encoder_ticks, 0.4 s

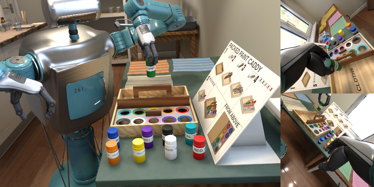R joints 91 84 -41 116 120 -86 -15, 424 -324 192, -6 4 -100, 57 82 0, 49, tips 15 15 124, 21 79 125, 4 79 126. L joints 131 46 -71 131 90 -93 57, 443 136 222, 6 13 -99, -89 46 0, 29, tips 15 -24 124, 21 -68 125, 4 -68 125. Torso joints 137. Base. Camera 1073 -535 518, -65 63 -42, 72 69 -7
3084,3009,1586,3369,3411,1068,1872,49,15,15,124,21,79,125,4,79,126,3535,2572,1239,3538,3077,990,2693,29,15,-24,124,21,-68,125,4,-68,125,137,0,0,2048

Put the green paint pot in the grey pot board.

3082,3010,1584,3369,3411,1070,1870,49,15,15,124,21,79,125,4,79,126,3573,2362,1165,3435,3020,920,2923,15,15,-38,121,21,-60,123,4,-63,123,138,0,0,2048
